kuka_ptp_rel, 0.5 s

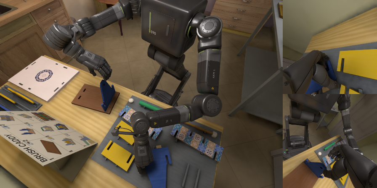R joints 77 23 -56 80 108 -103 -68, 440 -66 250, 3 1 -100, -63 78 -1, 47, tips 15 16 124, 21 78 125, 4 77 125, -13 77 121, -28 80 110. L joints 49 33 -51 82 18 -90 81, 572 301 29, 0 -1 -100, -66 -75 1, 63, tips 15 6 124, 15 -100 125, 6 -44 74, -10 -40 66, -21 -39 59. Torso joints 346. Base. Camera 637 382 720, -42 -39 -82, -67 74 -1

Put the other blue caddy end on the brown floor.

R: GRIP(47.1)
L: GRIP(32.1)
L: SET_thumb({thumb_x 1.6, thumb_y -31.8, thumb_z -0.8})
L: SET_index({index_x 1.0, index_y 31.7, index_z 0.2})
L: SET_middle({middle_x 0.0, middle_y 0.0, middle_z -3.1})
L: SET_ring({ring_x 0.1, ring_y 0.3, ring_z -2.2})
L: SET_little({little_x -0.3, little_y 0.0, little_z -2.1})
